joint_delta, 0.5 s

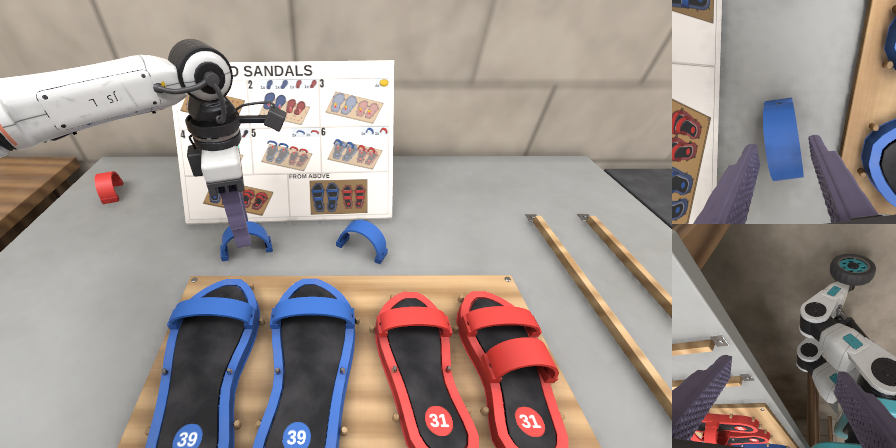R joints 70 114 -77 82 -47 102 -113, 210 -549 102, 7 61 -79, -99 11 0, 103. L joints 95 50 -92 88 -87 92 -20, 511 293 57, 0 0 -100, -85 -52 0, 50. Torso joints 279. Base. Camera 151 22 436, 72 20 -66, 26 -96 0

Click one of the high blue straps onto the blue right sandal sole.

L503500502499502504497471 B500500500
